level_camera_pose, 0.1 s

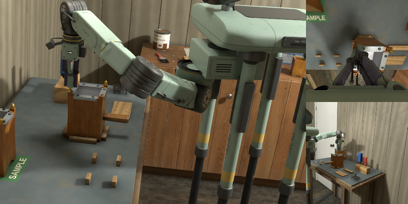R -222 590 1481, -1 100 0, 4 0 100, 0. Base. Camera 816, 4 39 92, 99 -10 0
R444648620499600500504500600000 B500500500

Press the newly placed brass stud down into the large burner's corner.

R444651620500600500504500600000
